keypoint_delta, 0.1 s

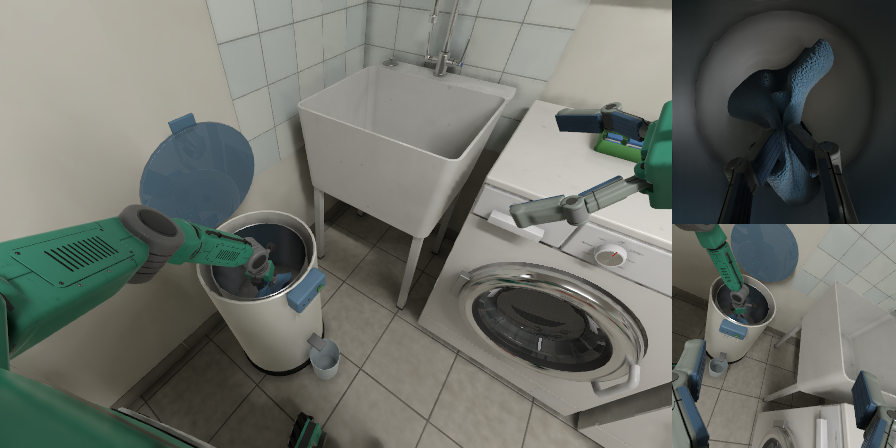R 209 174 248, -56 55 62, 56 -31 77, 116. L -232 844 519, 2 98 17, 100 0 -9, 8. Base. Camera 1274, 0 73 69, 100 0 0

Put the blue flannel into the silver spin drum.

R500500500500500500500500500 L500497499538499497462500504 B500500500
